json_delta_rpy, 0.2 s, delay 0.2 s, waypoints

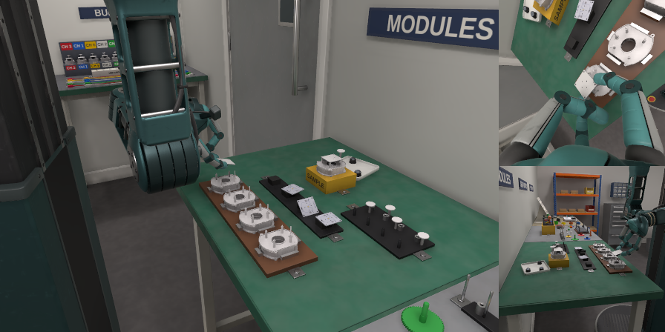R 199 262 94, 59 13 -80, -76 -25 -60, 42, tips 0 30 107, 26 15 154, -25 14 153. Base. Camera 133 -533 429, 15 90 -42, 98 -17 -2

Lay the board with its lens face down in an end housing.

{"arm": {"position": {"x": -7.3, "y": -6.8, "z": -20.0}, "rotation": {"roll": 7.4, "pitch": -16.5, "yaw": -2.2}, "grip": 0.19, "thumb": {"thumb_x": 0.0, "thumb_y": -0.8, "thumb_z": -0.5}, "index": {"index_x": -3.5, "index_y": -1.7, "index_z": -0.9}, "middle": {"middle_x": 2.8, "middle_y": -1.3, "middle_z": -0.8}}, "base": {"forward": 0.4, "left": 0.0, "turn_left": 0.0}}
